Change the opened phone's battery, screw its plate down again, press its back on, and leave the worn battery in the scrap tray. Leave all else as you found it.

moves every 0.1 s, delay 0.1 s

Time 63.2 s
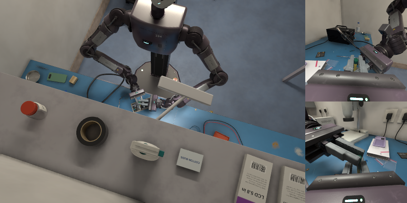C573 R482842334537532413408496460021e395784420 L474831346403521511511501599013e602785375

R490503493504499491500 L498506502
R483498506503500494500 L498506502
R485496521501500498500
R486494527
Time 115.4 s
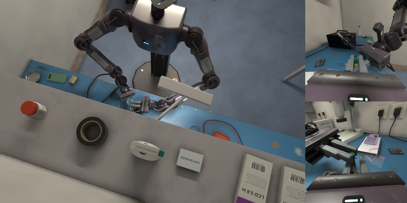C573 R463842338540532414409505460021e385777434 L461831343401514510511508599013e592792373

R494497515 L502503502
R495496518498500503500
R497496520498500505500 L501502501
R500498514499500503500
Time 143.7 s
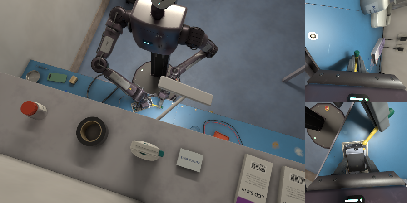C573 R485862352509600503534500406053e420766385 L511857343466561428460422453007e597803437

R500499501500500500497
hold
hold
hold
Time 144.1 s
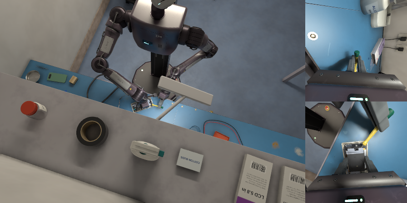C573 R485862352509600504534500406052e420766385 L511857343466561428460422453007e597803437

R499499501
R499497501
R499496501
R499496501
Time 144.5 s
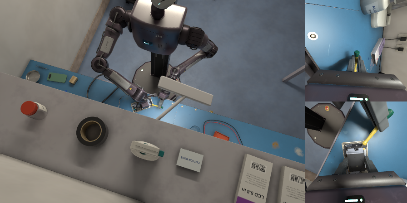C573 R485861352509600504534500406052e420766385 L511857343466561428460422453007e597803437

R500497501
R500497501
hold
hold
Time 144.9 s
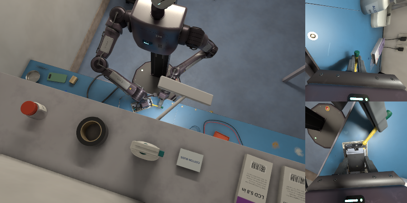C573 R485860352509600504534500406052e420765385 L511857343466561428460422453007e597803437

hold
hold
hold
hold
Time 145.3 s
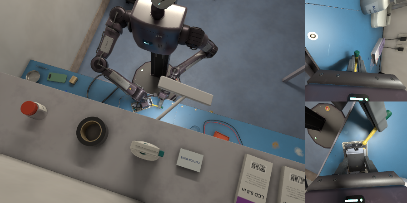C573 R485860352509600504534500406052e420765385 L511857343466561428460422453007e597803437

R500498501
R500496501 L500499501
R499494501500499500500 L502499500
R499493500500497500500 L504498499
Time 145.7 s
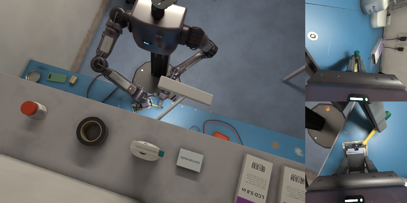C573 R485859352509600504535500406052e420765385 L511857343467561428460422453007e597803437

R499493499500493500500 L507497498
R498495498500489500500 L510496498
R497498496500485500500 L511494497
R497499495500483500500 L510492497
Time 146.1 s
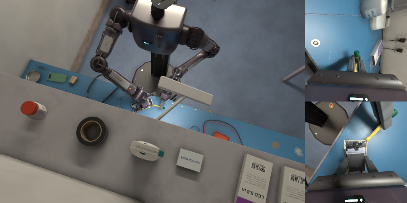C573 R484857350508600505549500413052e420763384 L515855342466561428460422453007e601800436

R497499495500483500500 L508490497
R497500496500483501500 L507490498
R497500496500482501500 L505491499
R497500495500482500500 L502494500
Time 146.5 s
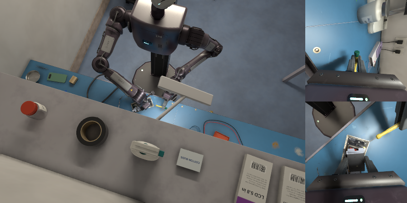C573 R483857348506600508571501429052e424760382 L519852340466561428460422453007e604798436

R497500495500482500500 L501497501
R496500495500483500500 L500498501
R496499495500483500500
R497499495499482500500
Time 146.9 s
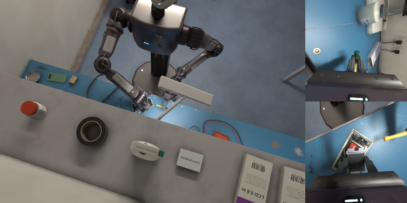C573 R482857345504600509587501451052e427758380 L519851340466561428460422453007e605798436

R497500495499482500500
R497500496500483501500e511492495
R497499495500483501500 Le502500495
R496499495500482500500
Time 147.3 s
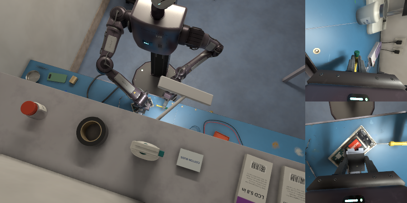C573 R481857342500600510598502480052e431754378 L519851340466561428460422453007e605797435

R497500495500482500500
R496500494500483500500
R497500495500483500500
R497500495500483501500
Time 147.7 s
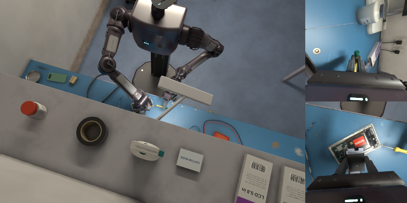C573 R480858339497599510600502507052e434752377 L519851340466561428460422453007e605797435

R497499496500482501500
R496499495500482500500
R496500495500483500500
R497500495500483500500
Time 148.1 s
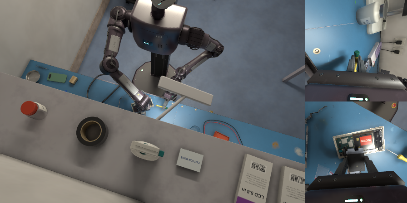C573 R478858337494599509594503534052e438750376 L519851340466561428460422453007e605797435

R497499494500482500500
R497499495500482500500
R497500495499483500500
R496500495500483500500
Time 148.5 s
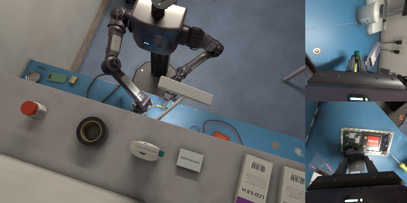C573 R477858334492599507583503555052e441748376 L519851340466561428460422453007e605797435

R497501495500485501500e506505500
R498502496500488501500
R498505499500492500500
R499506500499495500500
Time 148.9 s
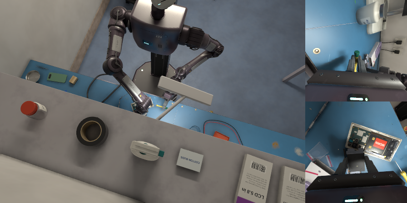C573 R477859332490599505571503570052e443750376 L519851340466561428460422453007e605798435

R499505501
R500503501500500500500
R500502501
hold
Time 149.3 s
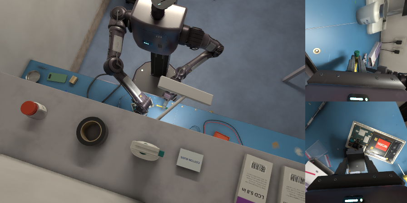C573 R477861332490599505570504571052e444751376 L519851340466561428460422453007e605798435

R499499501
hold
hold
hold
hold
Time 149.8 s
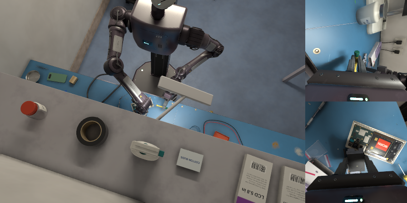C573 R476861332490599505570504571052e443751376 L519851340466561428460422453007e605798435

hold
hold
hold
hold
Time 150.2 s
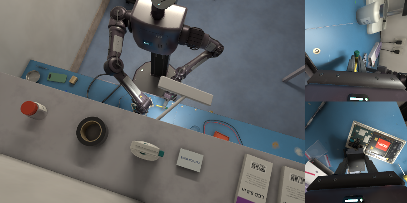C573 R476861332490599505570504571052e443751376 L519851340466561428460422453007e605798435

hold
hold
R500501502500500499500
R500502502
R500502501500500499500
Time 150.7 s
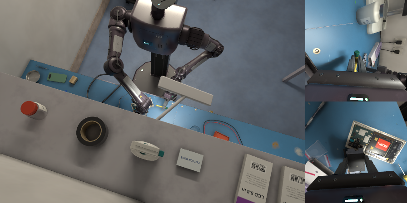C573 R477862332490599505570503571052e443751376 L519851340466561428460422453007e605798435

R500503501
hold
R499501502500500500510
hold
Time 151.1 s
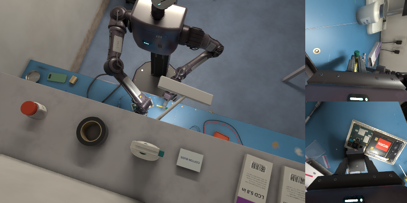C573 R477863332491599505570503571052e443752376 L519851340466561428460422453007e605798435

hold
R499500501
hold
hold
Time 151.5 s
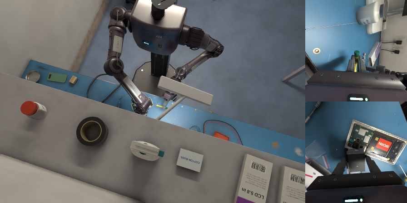C573 R477863332491599505570502571062e444752376 L519851340466561428460422453007e605798435

hold
hold
R499497501 L498498501499501499500
R499494501 L497497501498502497500
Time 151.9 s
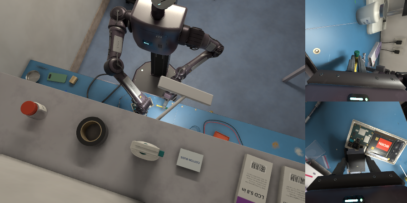C573 R477863332491599505570503571062e443752376 L519851340466561428459422453007e605798435

R500490502500502500500 L495495502496503494500
R500487504500506499497 L493494502495504492500
R501488506500513499500 L492493502495504491500
R501492509501520499500 L491492502494505491500
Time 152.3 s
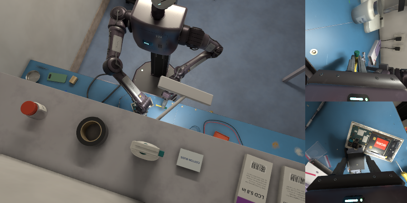C573 R477859332492600506575502566062e440750376 L517849340468560426450424460007e603800434

R503495511502527499500 L491491502494505491500
R503497512502531499500 L491492502494505490500
R504498514502533499500 L491492501494505490500
R504498514502534499500 L491492502494504490500
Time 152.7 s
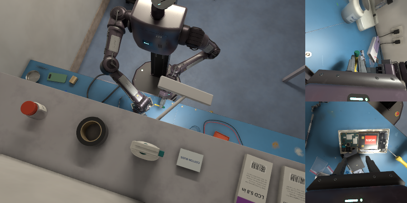C573 R478857337497599511596500529059e435753377 L513846341471558423436429471007e599803433

R504497513502534499500 L491492502494504491500
R504497512502533499500e486505505 L491493502494505491500
R504497512502533499500e486505505 L491496502495504492500
R504498513502533499500e483506507 L492499503497503494500
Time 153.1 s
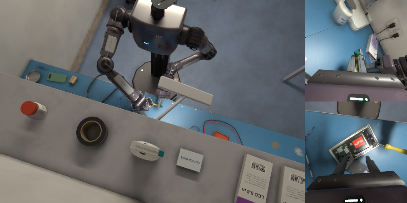C573 R480856342505599514598498478059e428756380 L509843341474555420425437481007e594806432

R504499513502533499500e483510508 L492503504498502497500
R504498512502533499500 L492506504
R504497512502534499500 L494506503
R504498511502533499500 L496504502
